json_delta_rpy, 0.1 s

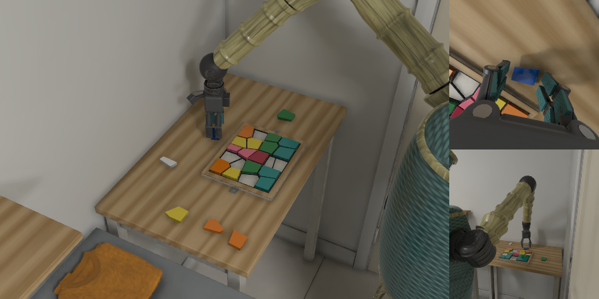R 828 -175 38, 0 0 -100, 47 -88 0, 63. Base. Camera 28 978 1173, 41 -63 -66, -84 -55 -1

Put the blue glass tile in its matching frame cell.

{"arm": {"position": {"x": 0.2, "y": -0.5, "z": -3.9}}}
